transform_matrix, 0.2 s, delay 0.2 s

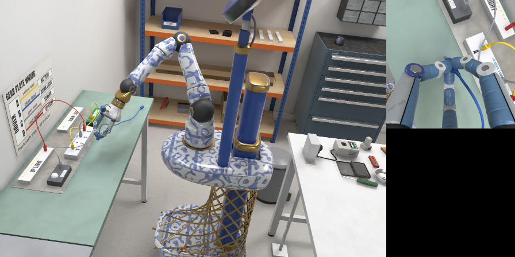R 500 124 971, 40 52 -75, 65 -74 -17, 3, tips 0 -6 143, 10 3 145, -11 3 144. Base. Camera 44 1389 1895, 3 -84 -55, -99 -9 9
matrix: 0.644 0.652 0.400 0.500 0.423 -0.739 0.524 0.124 0.637 -0.169 -0.752 0.971; gripper: 0.003; thumb: 0.000 -0.006 0.143; index: 0.010 0.003 0.145; middle: -0.011 0.003 0.144
base: 0.000 0.000 0.000

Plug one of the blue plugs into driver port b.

matrix: 0.396 0.753 0.525 0.541 0.687 -0.622 0.375 0.110 0.609 0.213 -0.764 0.977; gripper: 0.011; thumb: 0.000 0.001 0.139; index: -0.019 -0.006 0.124; middle: 0.018 -0.005 0.123
